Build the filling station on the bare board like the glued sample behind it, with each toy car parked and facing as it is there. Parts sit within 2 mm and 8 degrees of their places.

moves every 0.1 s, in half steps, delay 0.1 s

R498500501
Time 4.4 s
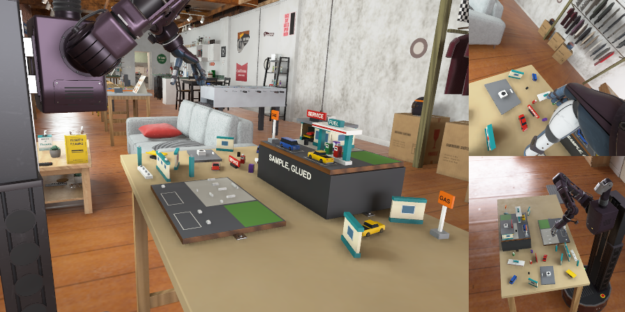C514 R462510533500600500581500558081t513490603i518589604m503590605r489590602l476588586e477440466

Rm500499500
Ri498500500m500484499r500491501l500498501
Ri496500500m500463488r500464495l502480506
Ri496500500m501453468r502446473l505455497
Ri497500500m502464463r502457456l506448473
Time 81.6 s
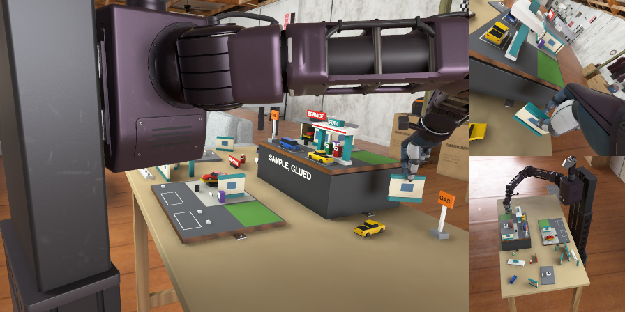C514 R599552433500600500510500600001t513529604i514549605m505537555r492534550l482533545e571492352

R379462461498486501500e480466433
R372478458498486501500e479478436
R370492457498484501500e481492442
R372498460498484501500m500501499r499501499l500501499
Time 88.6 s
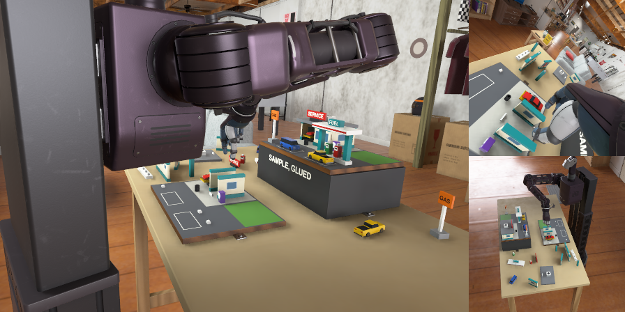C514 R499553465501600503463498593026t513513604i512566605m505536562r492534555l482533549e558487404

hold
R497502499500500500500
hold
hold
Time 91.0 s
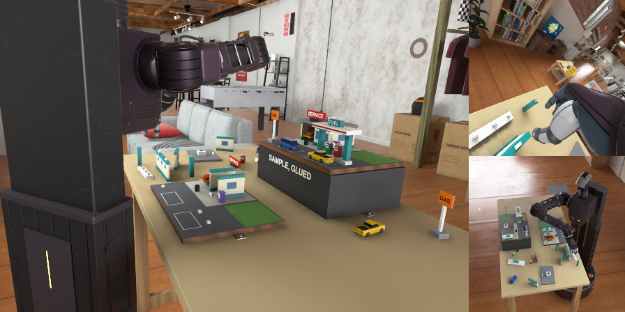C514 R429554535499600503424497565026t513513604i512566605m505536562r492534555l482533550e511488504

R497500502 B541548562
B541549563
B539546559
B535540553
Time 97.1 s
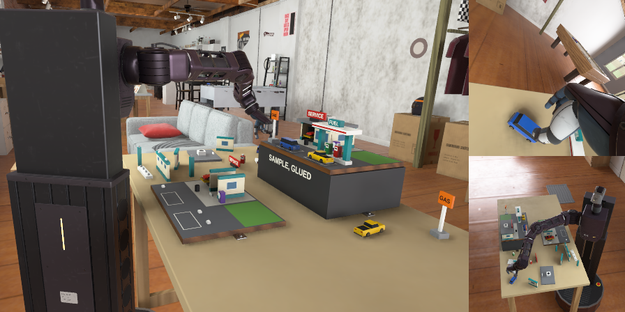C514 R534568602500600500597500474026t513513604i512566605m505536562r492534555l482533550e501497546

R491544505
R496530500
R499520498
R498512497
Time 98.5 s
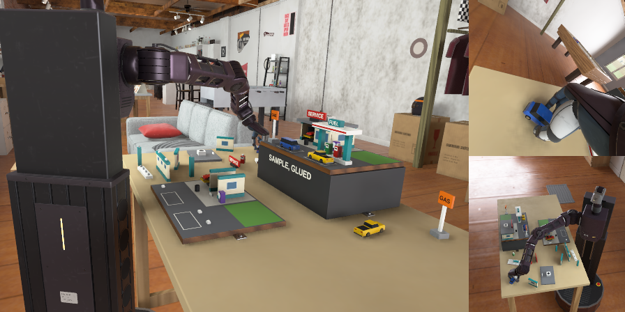C514 R532580604500600500597499475019t513517604i512561605m505536562r492534555l482533550e498505549

Ri500494500
Rt500499500i500498500
Rt500507499i501492498m500500499r500500499l501500499
Rt501514497i502486496m500500497r500500497l501500498
Rt502519495i503483494
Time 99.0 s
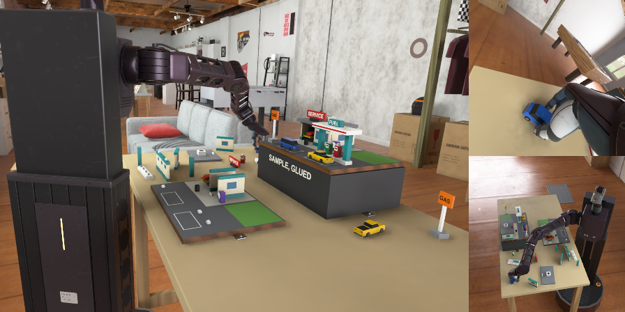C514 R532580604501600500597499475016t513518605i512557606m505536562r492534555l482533550e498505549

R498490497m500500497l501500498
R498472497t502519495i503482494m500500497r500500498l500500498e506476494
R494452494502494499500r500500498e518458487
R488434491502488499500m500500497r500500498l500500498
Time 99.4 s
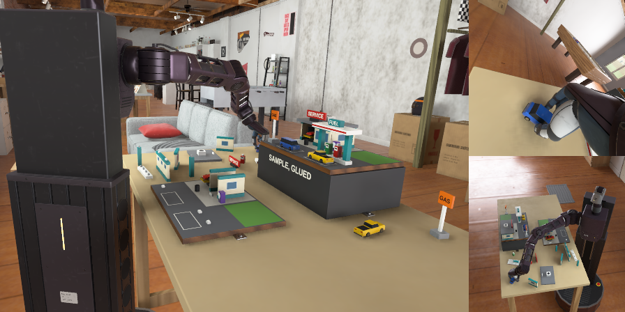C514 R532578603501600500597499475013t513520604i513556605m506537558r492533552l482533547e498503549

R477430483500476500500
R464430477500462500500m500500497r500500498l500501498
R453440469498450501500
R442452464500444500500
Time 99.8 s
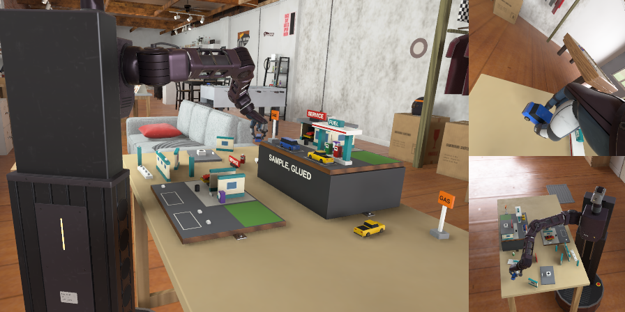C514 R528566601501600501599499489013t513520604i514556605m506537555r492533550l482533545e505492542

R435466459500442500500m500501498r500501498l500501498e538470433
R432476458500442500500
R430484457498442501500
R429490456498442501500
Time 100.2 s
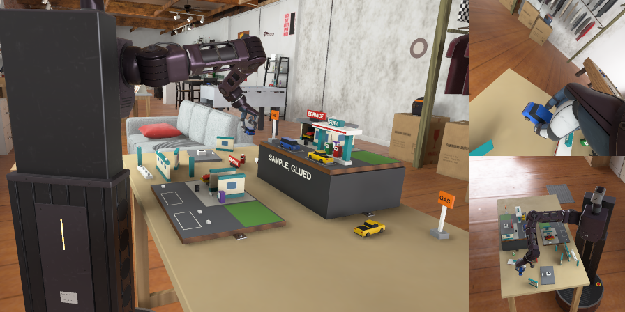C514 R517558594501600501596499527014t513520604i514556605m506537553r492534548l482535543e512486528

R429494456498440501500r500501500e529526438
R429498456500440500500e528536436
R431500456500442500500e524540438
R431500456500442500500e518536443
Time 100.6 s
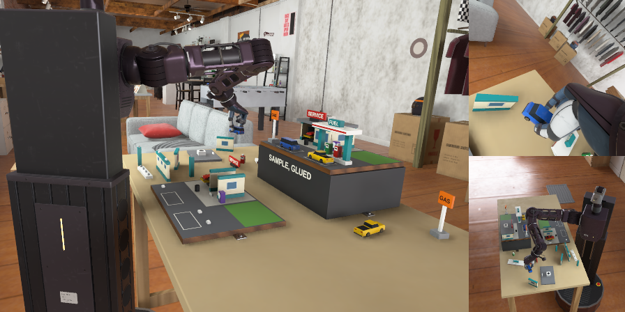C514 R503557586501600501578499562014t513520604i514556605m506538552r492535548l482535543e518489516

R431500456498442501500r499501499e515534445
R430502457498442501500e512528452
R432504458500444500500
R433504460500446500500
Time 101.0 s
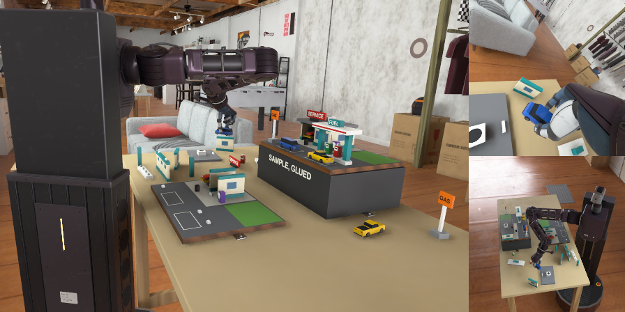C514 R490557578501600501549499587014t513520604i514556605m506538552r491536547l482535543e521496506

R440506463500456500500
R447508468498472501500
R462508478498486501500
R480506489
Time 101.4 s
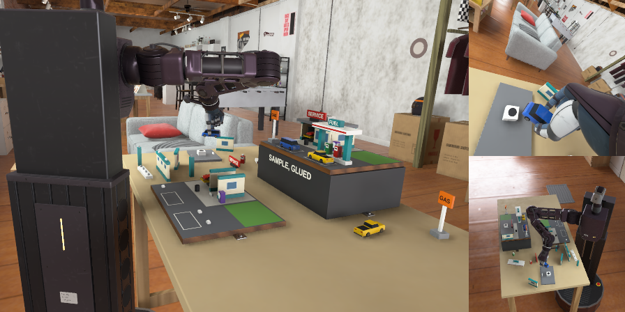C514 R479558571501600501521499598014t513520604i514556605m506538552r491536547l482535542e521498502

Rt503519494
hold
hold
hold
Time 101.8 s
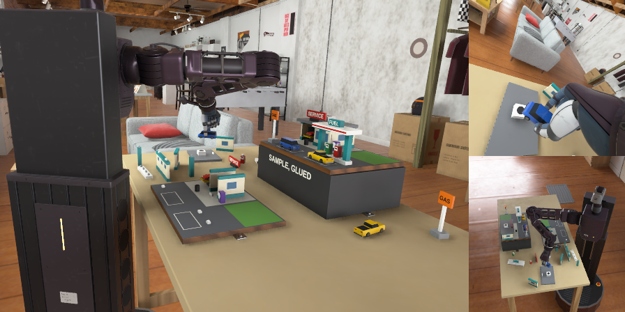C514 R477559569500600501519499598014t514520604i513556605m506538552r491536547l482535542e521498502

hold
R499500503
hold
hold
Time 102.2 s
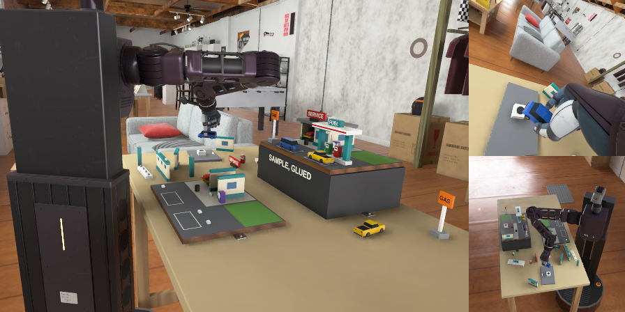C514 R477559569500600501519499598014t514521604i513556605m506538552r491536547l482535542e521498502

hold
B499500500
B495497497
B487492493
R498498497 B476486487
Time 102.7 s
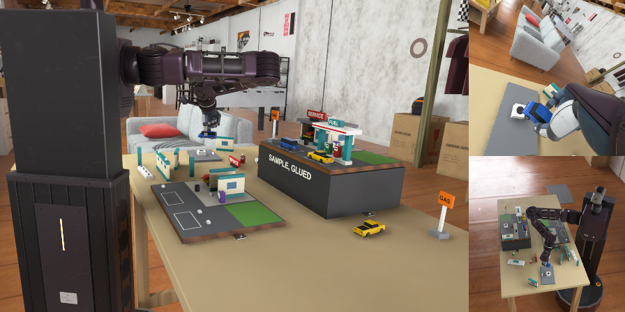C514 R477559569500600500519500598014t514521604i513556605m506538552r491536547l482535542e522498501

B466480482
B457475477
B451472474
B446469471
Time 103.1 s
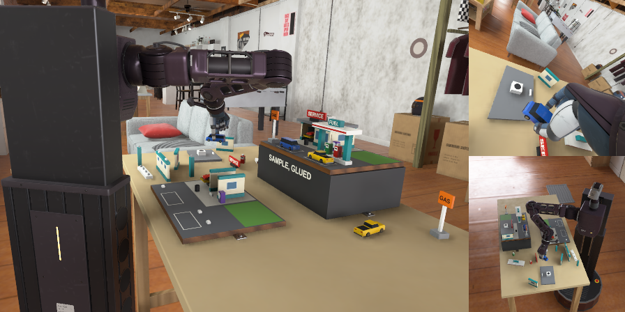C514 R487559551500600500524500597014t514521604i513556605m506538552r491536547l482535542e529498481

B442467469
B440466468
B440466468
B443468469
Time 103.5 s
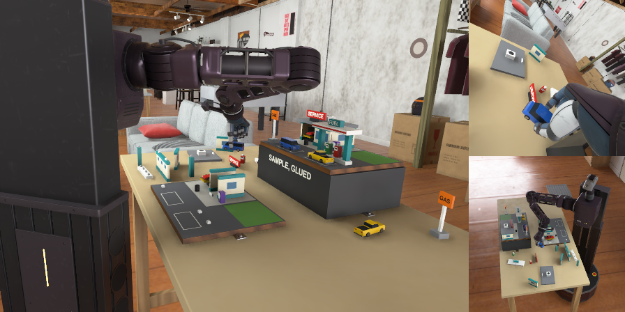C514 R504559518500600500533500595014t514521604i513556605m506538552r491536547l482535542e539498445

B446470471
B452473474
B460477478
B468481482
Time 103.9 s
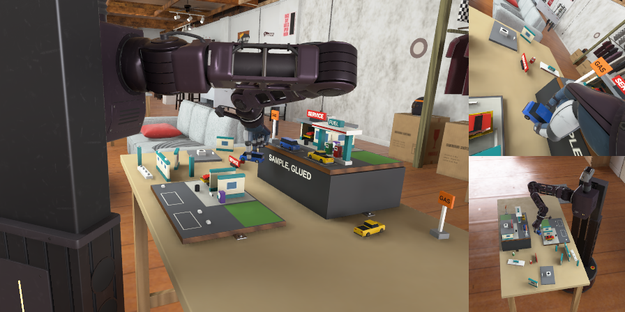C514 R516559485500600501541499591014t514521604i513556605m506538552r491536547l482535542e545498410

B477486488
Rt501518495 B487492493
hold
hold
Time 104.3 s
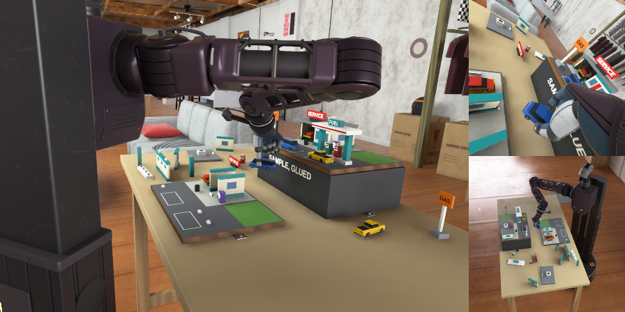C514 R521559469500600501544499590014t514521604i513556605m506538552r491536547l482535542e547498394

hold
hold
hold
hold
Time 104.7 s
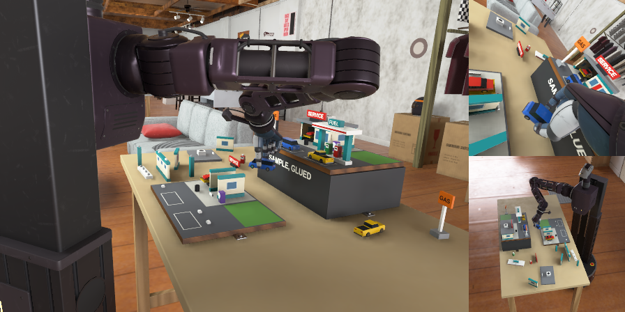C514 R521559470501600500544500590014t514520604i513556605m506538552r491536547l482535542e547498394

hold
hold
R475490509500494500500
R453482518500484500500
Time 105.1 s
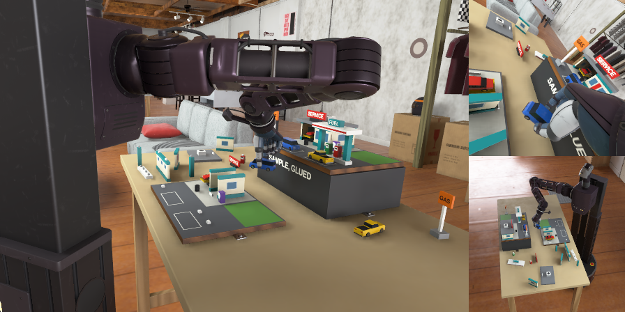C514 R521559470500600500544499590014t514520604i513556605m506538552r491536547l482535542e547498393

R434482526500468500500
R427490530500454500500
R429494529500444500500
R434496526500438500500
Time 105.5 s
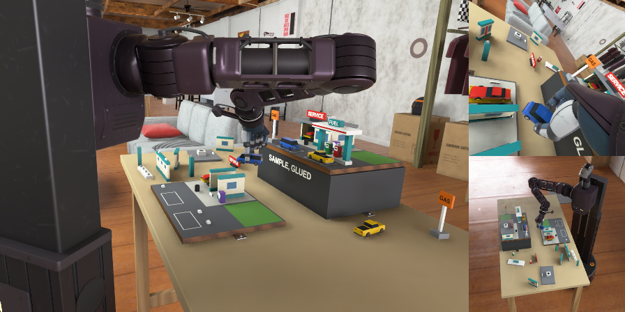C514 R511557474500600500527499596014t514520604i513556605m506538552r491536547l482535542e548496401

R437498520500436500500
R435500516501434502500
R435500512501434502500
R434498505500434500500
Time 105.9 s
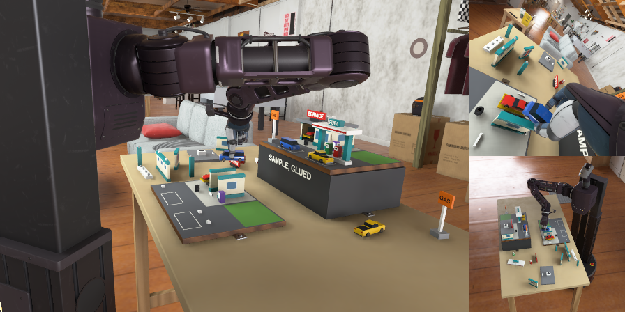C514 R499556478500600501485500599014t514520604i513556605m506538552r491536547l482535542e547494409

R435498495500434500500
R438500487500436500500e496496530
R440500476501436502500
R442500471500434500500
